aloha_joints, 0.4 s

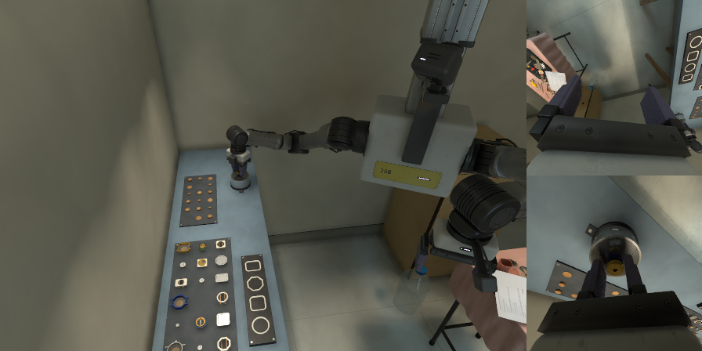R joints -47 31 78 114 60 -114 158, 43 -660 80, 0 0 -100, 26 96 0, 31. L joints 117 16 -100 71 -65 97 -125, 580 62 386, 0 0 -100, 0 -100 0, 94. Torso joints 338. Camera 1078 -129 914, -74 -30 -60, -36 93 -1
[2.041, 0.278, -1.738, 1.245, -1.132, 1.687, -2.187, 1.00, -0.828, 0.539, 1.365, 1.991, 1.052, -1.991, 2.751, 0.33, 0.338]

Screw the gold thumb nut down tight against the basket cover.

[2.042, 0.278, -1.738, 1.244, -1.132, 1.687, -2.187, 1.00, -0.825, 0.539, 1.360, 1.992, 1.050, -1.990, 2.753, 0.33, 0.338]
